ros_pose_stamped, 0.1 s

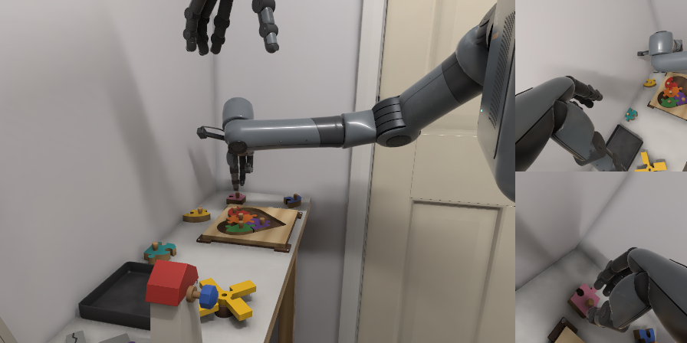R 657 -386 63, 0 0 -100, 36 -93 0, 28, tips 17 24 124, 26 69 125, 6 69 125, -13 40 67. L 450 -3 403, 0 0 -100, -96 26 0, 96, tips 17 13 122, 29 -106 123, 6 -107 125, -18 -107 121. Base. Camera 181 509 376, 41 -87 -27, -91 -42 1
right_pose: {position: {x: 0.6573, y: -0.3859, z: 0.0633}, orientation: {x: 0.983, y: 0.181, z: 0.000, w: 0.000}}
right_gripper: {position: 0.0281}
right_thumb: {thumb_x: 0.0170, thumb_y: 0.0244, thumb_z: 0.1238}
right_index: {index_x: 0.0255, index_y: 0.0689, index_z: 0.1250}
right_middle: {middle_x: 0.0056, middle_y: 0.0690, middle_z: 0.1251}
right_ring: {ring_x: -0.0131, ring_y: 0.0398, ring_z: 0.0668}
left_pose: {position: {x: 0.4496, y: -0.0025, z: 0.4027}, orientation: {x: -0.607, y: 0.795, z: -0.001, w: 0.000}}
left_gripper: {position: 0.0960}
left_thumb: {thumb_x: 0.0168, thumb_y: 0.0127, thumb_z: 0.1219}
left_index: {index_x: 0.0291, index_y: -0.1060, index_z: 0.1235}
left_middle: {middle_x: 0.0056, middle_y: -0.1069, middle_z: 0.1246}
left_ring: {ring_x: -0.0180, ring_y: -0.1070, ring_z: 0.1210}
base: {forward: 0.0000, left: 0.0000, turn_left: 0.000}

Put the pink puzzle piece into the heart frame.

right_pose: {position: {x: 0.6602, y: -0.3869, z: 0.0491}, orientation: {x: 0.983, y: 0.182, z: -0.001, w: 0.001}}
right_gripper: {position: 0.0180}
right_thumb: {thumb_x: 0.0170, thumb_y: 0.0304, thumb_z: 0.1238}
right_index: {index_x: 0.0245, index_y: 0.0630, index_z: 0.1249}
right_middle: {middle_x: 0.0056, middle_y: 0.0630, middle_z: 0.1251}
right_ring: {ring_x: -0.0131, ring_y: 0.0398, ring_z: 0.0670}
left_pose: {position: {x: 0.4501, y: -0.0023, z: 0.4025}, orientation: {x: -0.607, y: 0.795, z: -0.002, w: 0.000}}
